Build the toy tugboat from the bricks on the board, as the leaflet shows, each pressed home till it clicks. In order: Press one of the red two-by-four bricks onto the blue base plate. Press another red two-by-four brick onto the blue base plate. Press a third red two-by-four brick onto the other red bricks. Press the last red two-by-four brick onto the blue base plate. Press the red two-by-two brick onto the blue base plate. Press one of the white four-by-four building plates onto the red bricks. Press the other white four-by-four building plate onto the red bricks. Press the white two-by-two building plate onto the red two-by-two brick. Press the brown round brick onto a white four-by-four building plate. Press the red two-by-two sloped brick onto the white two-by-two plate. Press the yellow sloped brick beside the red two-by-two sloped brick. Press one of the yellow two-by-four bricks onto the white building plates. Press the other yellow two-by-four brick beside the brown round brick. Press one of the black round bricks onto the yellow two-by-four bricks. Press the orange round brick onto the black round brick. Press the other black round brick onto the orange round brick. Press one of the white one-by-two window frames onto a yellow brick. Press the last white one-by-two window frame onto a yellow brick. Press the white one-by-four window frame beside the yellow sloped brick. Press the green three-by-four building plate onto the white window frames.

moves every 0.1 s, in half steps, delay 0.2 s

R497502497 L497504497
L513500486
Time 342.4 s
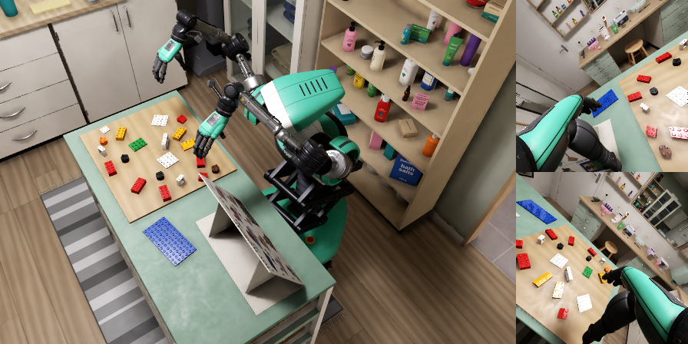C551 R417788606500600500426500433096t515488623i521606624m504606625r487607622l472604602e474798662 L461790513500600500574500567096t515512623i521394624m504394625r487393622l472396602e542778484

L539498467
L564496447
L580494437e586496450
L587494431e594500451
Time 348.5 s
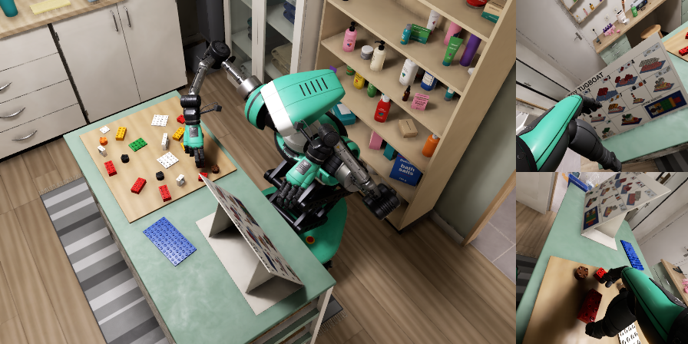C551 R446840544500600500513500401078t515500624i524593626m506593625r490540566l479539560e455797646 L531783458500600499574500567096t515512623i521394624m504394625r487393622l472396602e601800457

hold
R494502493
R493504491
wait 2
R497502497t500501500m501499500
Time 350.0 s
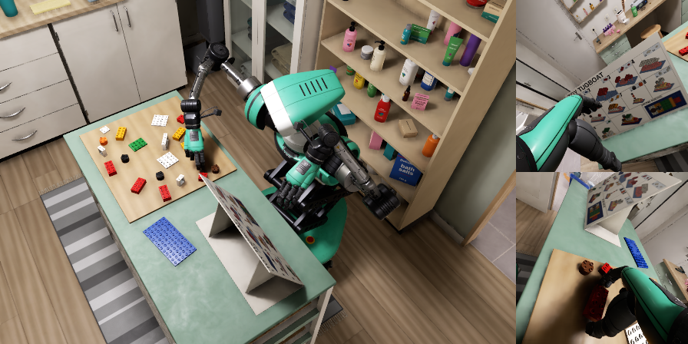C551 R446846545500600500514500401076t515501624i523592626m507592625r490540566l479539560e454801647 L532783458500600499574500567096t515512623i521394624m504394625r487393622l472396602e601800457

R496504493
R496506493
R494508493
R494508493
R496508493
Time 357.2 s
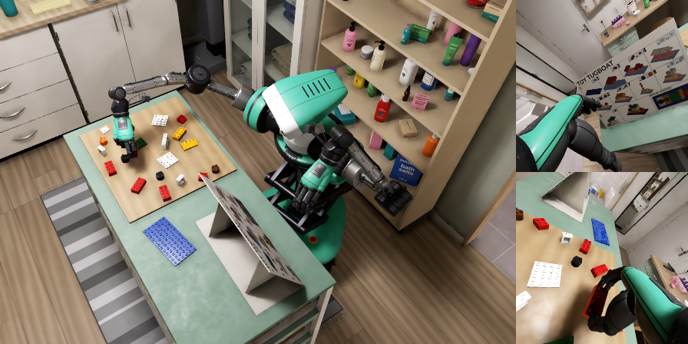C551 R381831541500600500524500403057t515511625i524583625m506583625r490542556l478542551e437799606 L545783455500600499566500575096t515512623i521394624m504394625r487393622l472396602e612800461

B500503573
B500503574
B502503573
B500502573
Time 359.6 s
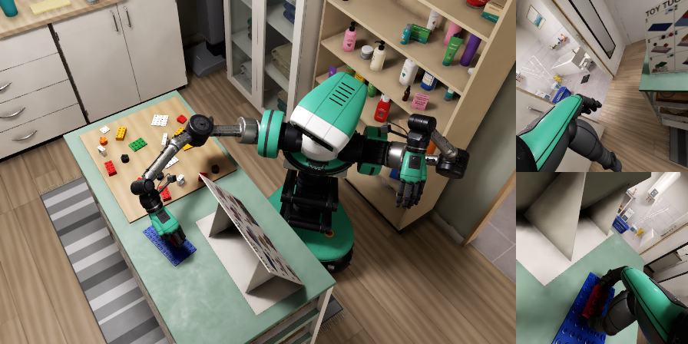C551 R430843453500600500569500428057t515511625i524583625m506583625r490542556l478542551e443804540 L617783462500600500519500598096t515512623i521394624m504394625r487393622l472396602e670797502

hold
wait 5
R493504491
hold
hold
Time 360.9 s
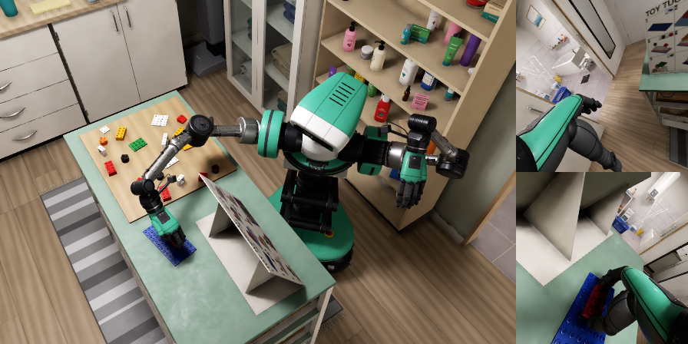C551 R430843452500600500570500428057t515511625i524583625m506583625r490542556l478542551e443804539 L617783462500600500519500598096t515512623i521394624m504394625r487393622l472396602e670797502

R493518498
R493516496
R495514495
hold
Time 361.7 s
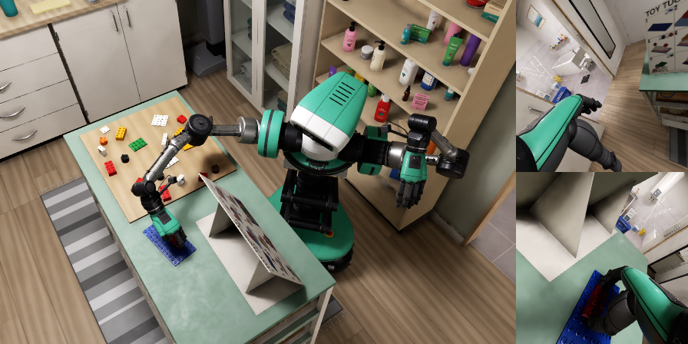C551 R430846454499600501571501429057t515510625i524583625m506583625r490542556l478542551e442805541 L617783462500600500519500598096t515512623i521394624m504394625r487393622l472396602e670797502

R493506491
hold
Rt503535492i498483498m500483497r499501500
R495508495
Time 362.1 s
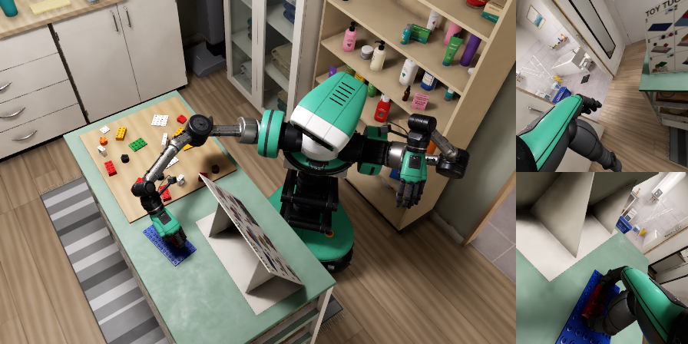C551 R430846454499600501571501430057t516510625i524583625m506583625r490542556l478542551e442805540 L617783462500600500519500598096t515512623i521394624m504394625r487393622l472396602e670797502

R495508497
R493510498
R493518496
R492526494
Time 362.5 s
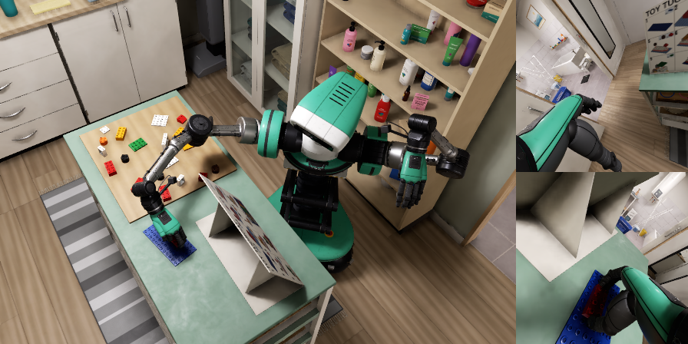C551 R431846454499600501571501430057t516511624i523583625m506583625r490543556l478542551e442805541 L617783462500600500519500598096t515512623i521394624m504394625r487393622l472396602e670797502

R492532492
R490538492
R490538494
R490532494
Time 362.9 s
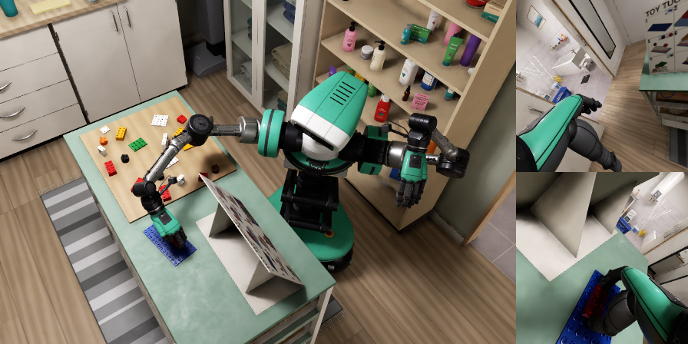C551 R431847454499600500571501430057t516510624i523583625m506582625r490543556l478542551e442806541 L617783462500600499519501598096t515512623i521394624m504394625r487393622l472396602e670797502

hold
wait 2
R490508494
R490480494
R492448494502500499500t502535493m500483496
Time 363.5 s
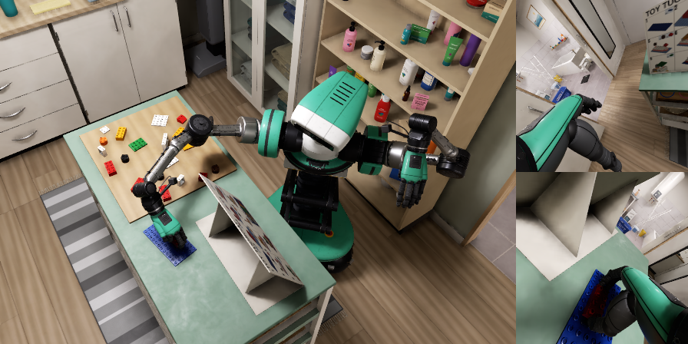C551 R431847454499600500571501430057t516510624i523583625m506582625r490543556l478542551e442806541 L617784462500600499519500598096t515512623i521394624m504394625r487393622l472396602e670797502

R495420495
R495430497
R494454493
R493480491
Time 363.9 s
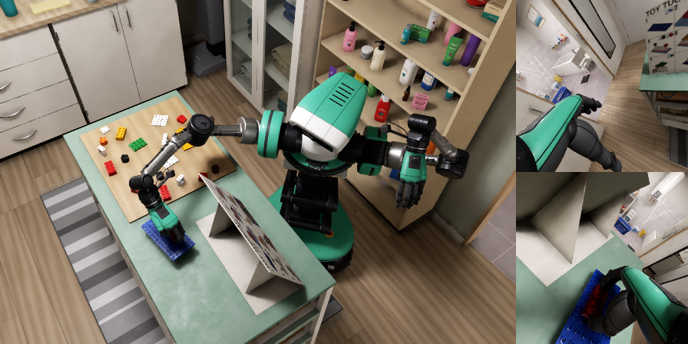C551 R430835454499600501571501430057t516510624i523583625m506582625r490543556l478542551e444803539 L617783462500600499519500598096t515512623i521394624m504394625r487393622l472396602e670797502

hold
hold
hold
hold
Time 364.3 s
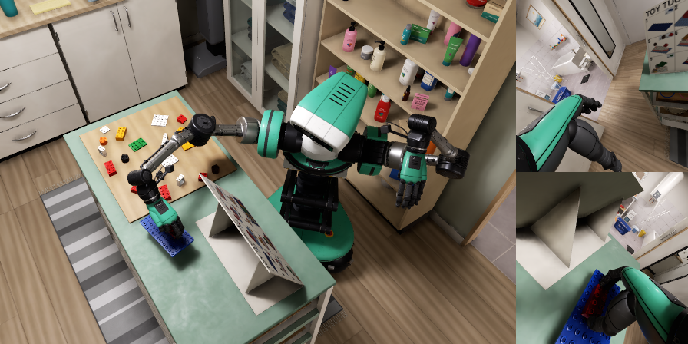C551 R430831454499600501571502430057t516510624i523583625m506582625r490543556l478542551e445800537 L617783461500600500519500598096t515512623i521394624m504394625r487393622l472396602e670797502

B498497499
B494491496
B489484492
B484479488
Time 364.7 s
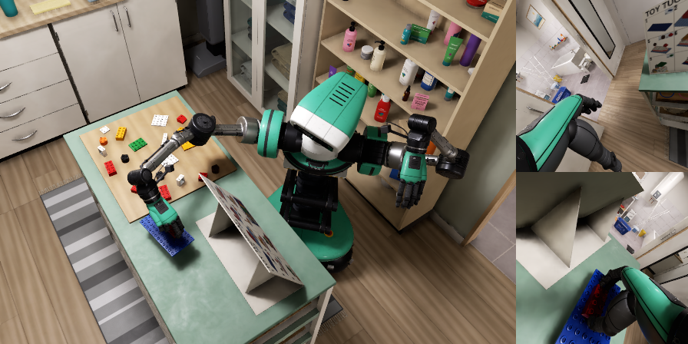C551 R430831455499600501571502430057t516510624i523583625m506582625r490543556l478542551e445800538 L616784462500600500519500598096t515512623i521394624m504394625r487393622l472396602e670797502

B480473485
B476468483
B473464481
B470460478
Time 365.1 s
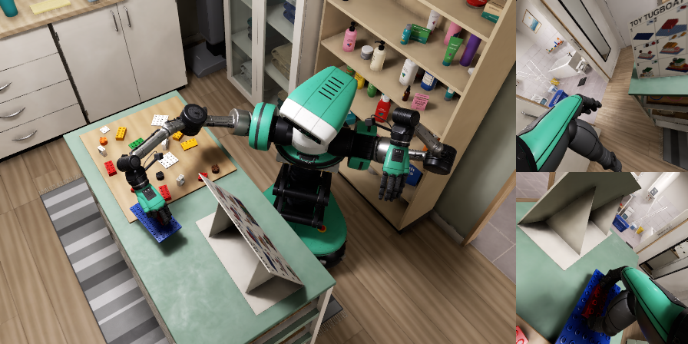C551 R416830470499600501568502427057t516510624i523583625m506582625r490543556l478542551e436800550 L603783470500600500523500597096t515512623i521394624m504394625r487393622l472396602e660797507

B468457477
Rt500535493i500483498 B467455476
B466454475
B465453475
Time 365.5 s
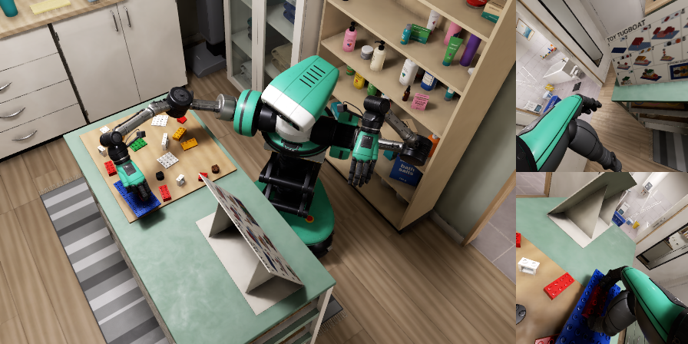C551 R394831497499600501563502423057t516510624i523583625m506582625r490543556l478542551e420800574 L580783484500600500529500596096t515512623i521394624m504394625r487393622l472396602e641797517

B465454475
B467456476
Rt503535493i498484498 B469459477
B471461479
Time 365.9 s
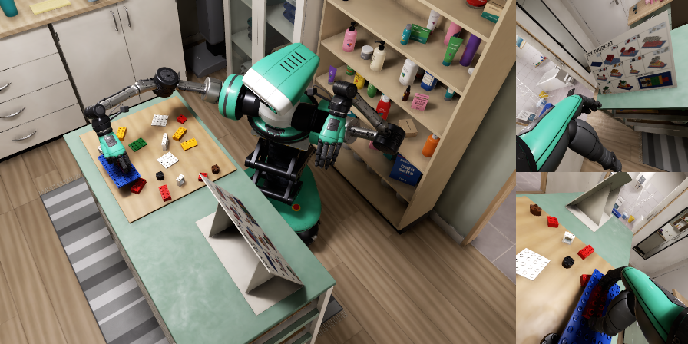C551 R374831525499600501558501419057t514510624i524582625m506582625r490543556l478542551e403800604 L559783500500600500536500593096t515512623i521394624m504394625r487393622l472396602e619797531

B474465481
Rt502519493i499486497m500486497 B478470484
Rt501511496i500487497m500488498 B482476487
Rt498485507i502503502m500504504r501497510l501497509 B505507504
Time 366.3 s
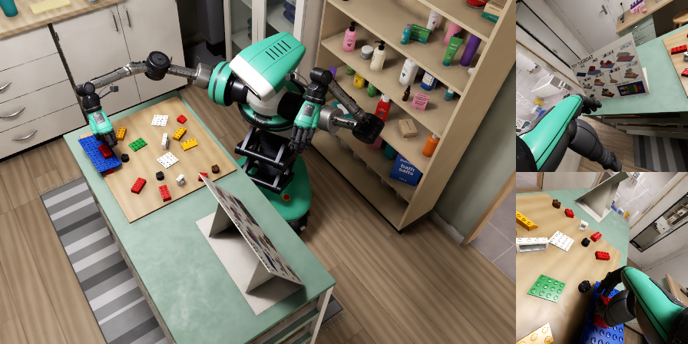C551 R355831556499600501552501415007t517544618i522566623m506566621r490543556l478542551e391800631 L538783519500600499542500591096t515512623i521394624m504394625r487393622l472396602e602797543

Rt497483508i502504503m500504505
Rt498487507i501503503m500502504 L519520464
Rt499499502i500498501m500497501
Rt500504501i500496500m500495500
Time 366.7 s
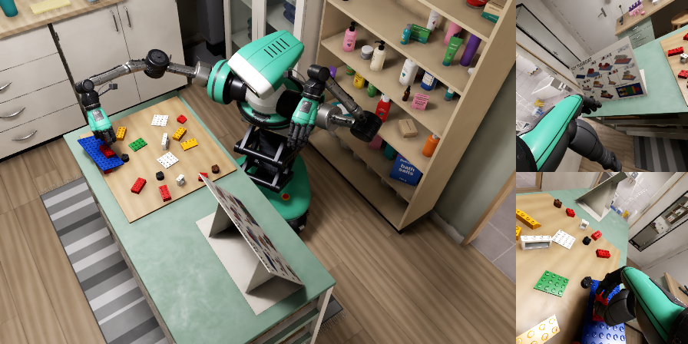C551 R355831557500600501552501414011t516537622i524564624m506564624r490540563l479539557e390800633 L538782519501600498542502591096t515512623i521394624m504394625r487393622l472396602e600797544

Rt500505500i500494500m500495500
Rt500505500i500495500m500495500
Rt500505500i500495500m500495500
Rt500504500i500494500m500495500
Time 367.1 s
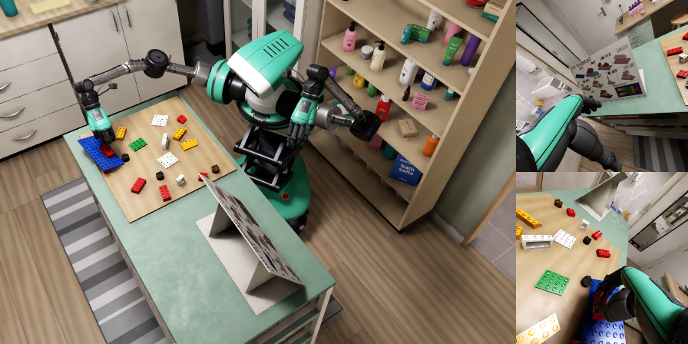C551 R355831557500600501552501415005t515538624i524559626m506557625r491540566l479539560e390800633 L538783520501600499542501591096t515512623i521394624m504394625r487393622l472396602e600797545

Rt500503500i500494500m500495500
Rt500504499i499497499m500498499 L493500504
R494504493t502517494i498493497m500493496r499500498l500501498
Rt503528487i497488494m499488493r500500497l501500497
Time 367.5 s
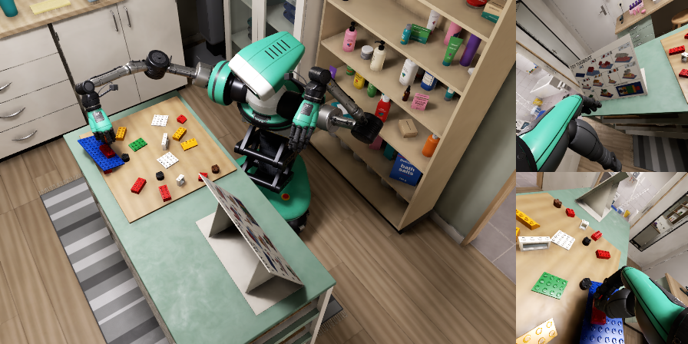C551 R356830556499600501552501415000t515542625i524553626m506552626r491540566l479539560e390800633 L538783519500600499542500591096t515512623i521394624m504394625r487393622l472396602e601797544

Rt504531483i496485493m499486492r500500497l501500497
Rt504529484m499486492r500500497l501501497
R491504496501498502500t504524486i497488494m500489493l500500498
R492504494498494509500t502502497i503501500m500505500r499500500l500500501
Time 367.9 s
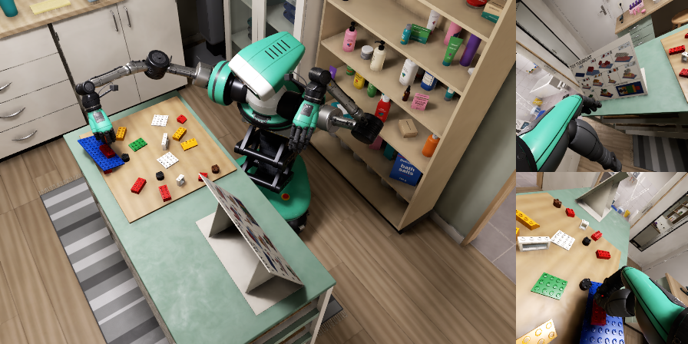C551 R356831555499600501552502415000t514549622i522553625m504550624r490540563l479539557e390800633 L539784518500600500542500591096t515512623i521394624m504394625r487393622l472396602e601797545

R495504491495488514500t499470503i505527502m500527503r500500502
R495506491495486518500t498453502i504539501m500542503r500500504
R493506491493488519500i501531500m499533502r500501503l500500502
R493506491495488518500t500472499i499518498m499522499r500500502
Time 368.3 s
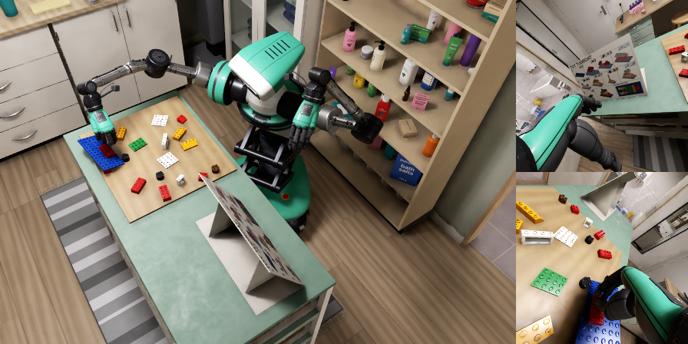C551 R356831555491600499557504418016t515536624i525568628m506565626r490540563l479539557e390800634 L539784518500600500542500591096t515512623i521394624m504394625r487393622l472396602e601797545

R495506491495486518500m499508498r500500501l500500502
R495506491495486518500t500495499r500500501
R493506491494488516500
R493506491494488516500
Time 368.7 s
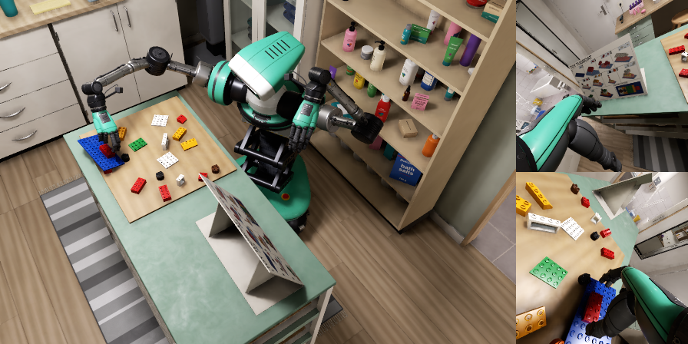C551 R355832553477597493564509424081t515499624i524594626m505594626r490540566l479539559e390800638 L539784518500600500542500591096t515512623i521394624m504394625r487393622l472396602e601797545

R494506493495490514500t500501500i499499499
R496504495498494507500m501500500
hold
R495504495500500500500
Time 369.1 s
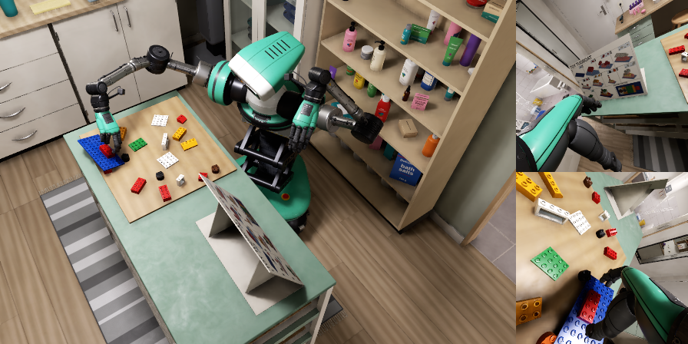C551 R355832552467594487569514429081t514499624i524594626m506595625r490540566l479539559e390800641 L539784518500600500542500591096t515512623i521394624m504394625r487393622l472396602e601797545

hold
hold
R486522495t501502501i500498500m500499500
R478538496t501504501
R476544494500500500500t501509501i500496501m500497500r500500499l500500499
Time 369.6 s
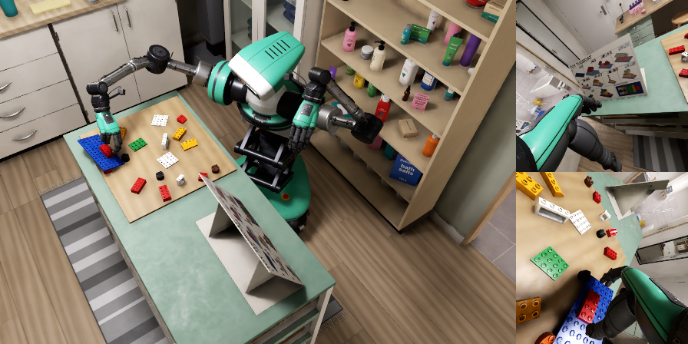C551 R355832552467593486569514429080t514499624i523594625m507595625r490540566l479539559e390800642 L539784518500600499542500591096t515512623i521394624m504394625r487393622l472396602e601797545

R481536491t500501500i500499500m500499500r500499500l501500500
R488522493t500505500i500496500m500497500r500500499l500500499
Rt499496500i500501500m500499500r500500501l500500501
R495504495
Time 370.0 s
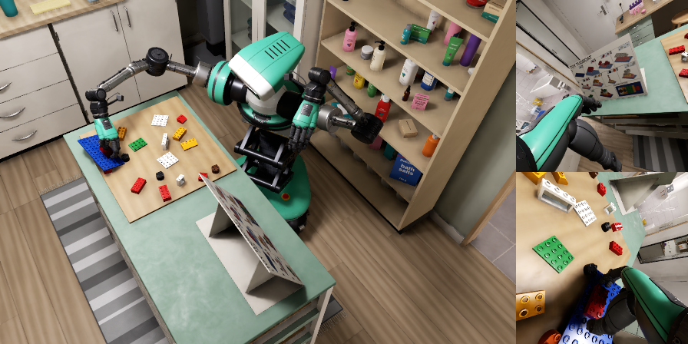C551 R352840551466593487569514429072t515505625i523591626m506593625r490540566l479539559e389803641 L538784518500600500542500591096t515512623i521394624m504394625r487393622l472396602e601797545

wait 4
R495504495
hold
hold
hold
Rt500502500i500497500m500495500
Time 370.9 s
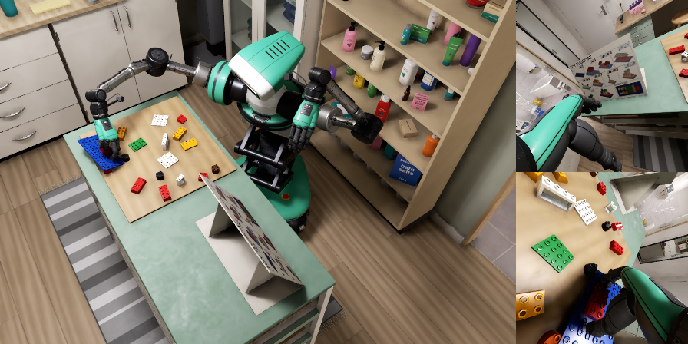C551 R352840551466593486568514429075t515502625i523592626m506592625r490540567l478539560e389803641 L539784518500600500542500591096t515512623i521394624m504394625r487393622l472396602e601797545

hold
Ri500497500m500495500
Rt500502500i500497500m500495500
Ri500497500m500495500
Ri500497500m500495500
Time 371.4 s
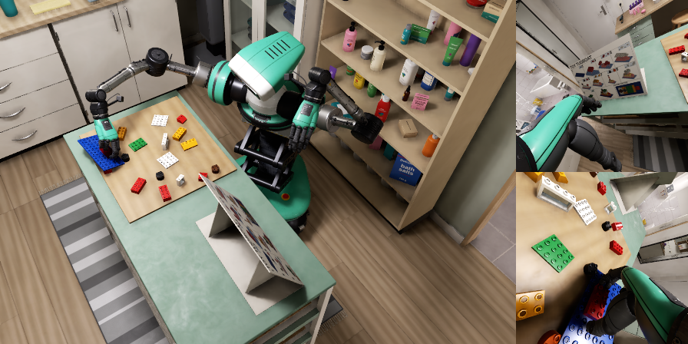C551 R352840551466593486568514429069t515503625i523589626m506587626r490540567l478539560e389803641 L539784518500600500542500591096t515512623i521394624m504394625r487393622l472396602e601797545

Rt500502500i500497500m500495500
Ri500496500m500495500
Rt500497500m500500499
Ri500496500
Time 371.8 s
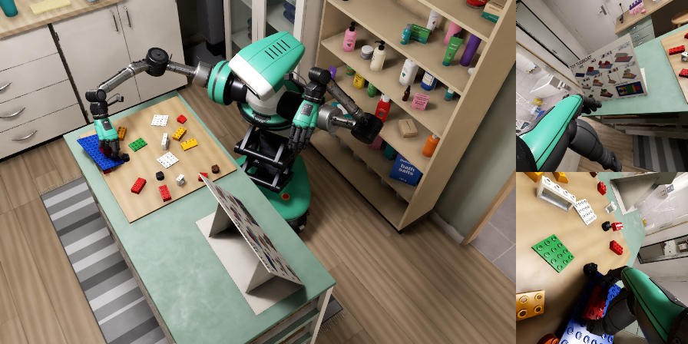C551 R352840551466593486568514429063t515505625i523585626m506581626r490540567l478539560e389803641 L539784518500600500542500591096t515512623i521394624m504394625r487393622l472396602e601797545

Ri500496500
Rt500498499i500496499
Rt500497500i500495500
Ri500495500
Rt500499500i500495500
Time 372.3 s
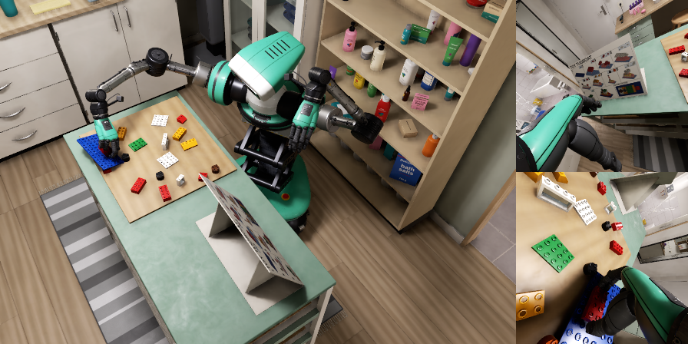C551 R352840551466593486568514429064t515502625i523580626m506582625r490540567l478539560e389803641 L539784518500600500542500591096t515512623i521394624m504394625r487393622l472396602e601797545

Rt500499500i500495500
Rt501505500i500497499m500497500r500500499
Rt501519501i499492498m500491499r500500497l501500498
Rt502533499i499487497m499486497
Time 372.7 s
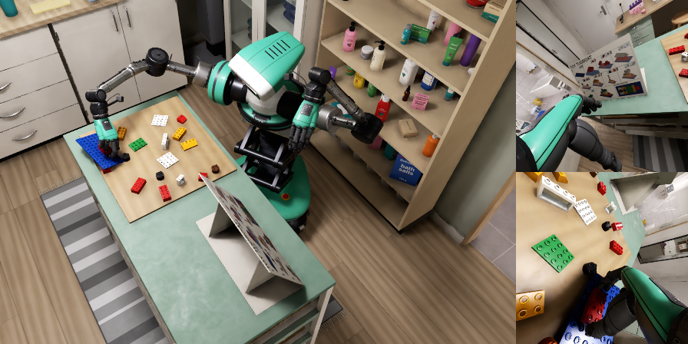C551 R352840551466593486568514429065t515498625i524575626m506582625r490540567l478539560e389803641 L539784518500600500542500591096t515512623i521394624m504394625r487393622l472396602e601797545

Rt502533498i498483496m499487497r500500497l501500497
Rt502533497i498480496m499487497r500500497l501500497
Rm500487497r500500497
Rr500500497l500500498
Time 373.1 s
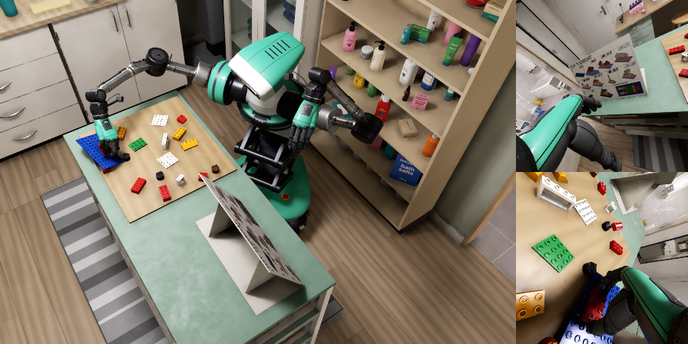C551 R352840551466593486568514429058t515503625i524575625m506577624r490540564l479539558e389803641 L539784518500600500542500591096t515512623i521394624m504394625r487393622l472396602e601797545

Rr500500497l500500498
hold
Rr500501497l500501498
hold
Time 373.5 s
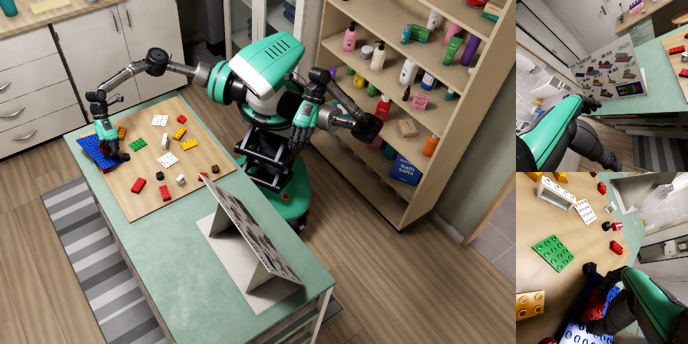C551 R352840551466593486568514429058t515503625i523575626m506576625r490540560l479539554e389803641 L539784518500600500542500591096t515512623i521394624m504394625r487393622l472396602e601797545

R495496495
R495486495r499501499l500501498
R495476495502500493500
R495470497506500484500
R497468497510500476500r500501499l500501499
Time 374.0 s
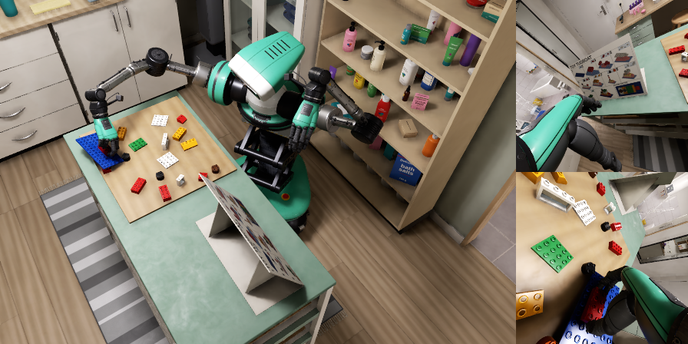C551 R352839551466593486569514429058t515503625i524575626m506576625r490541557l479541552e389803640 L538784518500600500542500591096t515512623i521394624m504394625r487393622l472396602e601797545

R496468495514498469500
R494468493516500467500
R490466492514500469500
R490476492510500476500
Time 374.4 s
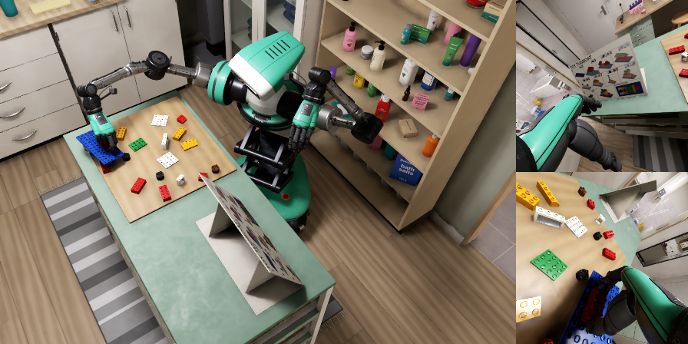C551 R353831552482598492571507429058t515503625i524575626m506576625r490542556l478542551e391800629 L539784518500600499542500591096t515512623i521394624m504394625r487393622l472396602e601797545

R491492490
hold
R481496491
hold
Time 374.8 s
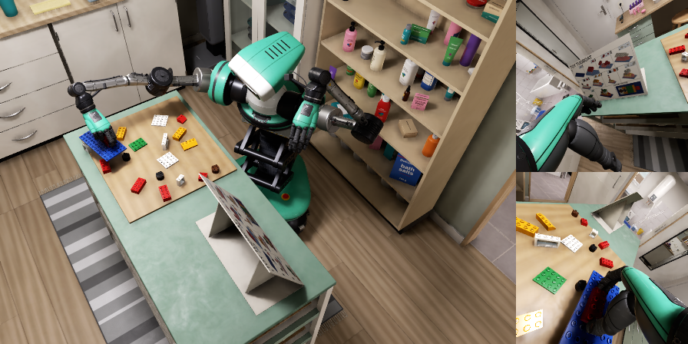C551 R355827552499600499571500429058t515503625i524575626m506576625r490542556l478542550e396804611 L539784518500600500542500591096t515512623i521394624m504394625r487393622l472396602e601797544

hold
hold
hold
hold
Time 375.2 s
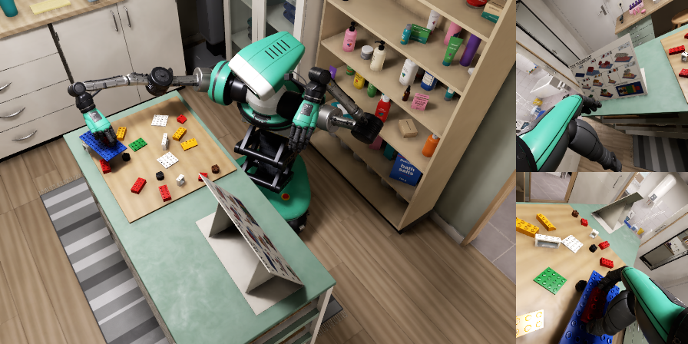C551 R355827552499600499571500429058t515503625i524575626m506576625r490542556l478542550e396804610 L539784518500600499542500591096t515512623i521394624m504394625r487393622l472396602e601797545

R480496489
hold
R491500488501504498500e488472555
R511500489503514497500e471468605
R528498490502520499500
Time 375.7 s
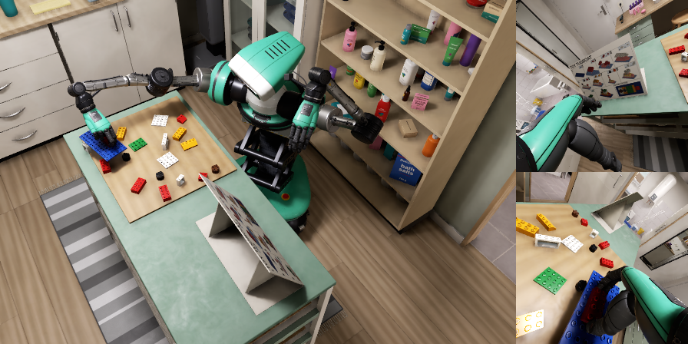C551 R355827552499600500570501429058t515503625i524575626m506576625r490542556l478542550e396805610 L539784518500600500542500591096t515512623i521394624m504394625r487393622l472396602e601797545

R550500493502526499500
R570504491502536499500
R584506489500544500500
R598506488500552500500
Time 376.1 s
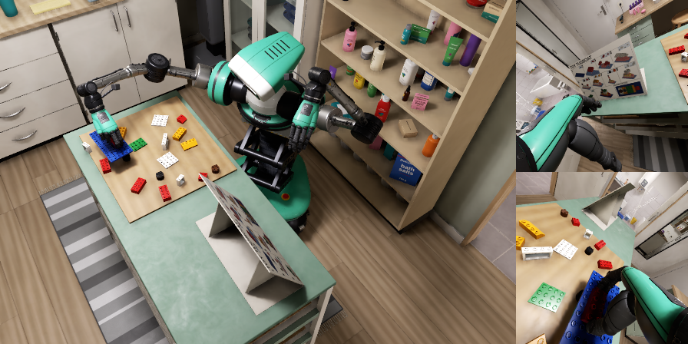C551 R364827551499600502557502418058t515503625i524575626m506576625r490542556l478542550e391801629 L538784518500600500542500591096t515512623i521394624m504394625r487393622l472396602e600797544

R610506486500558500500
R614506485500560500500
R616508485499560498500e514474527
R616508485499562498500e522452504
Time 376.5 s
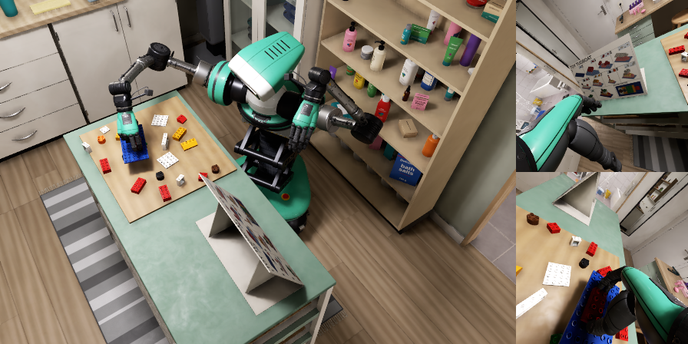C551 R387827548499600503521503402058t515503625i524575626m506576625r490542556l478542550e390801648 L538784518500600500542500591096t515512623i521394624m504394625r487393622l472396602e601798544

R616508485502562499500e535426484
R617508487502560499500
R616508485502560499500
R612506486502560499500e583394432
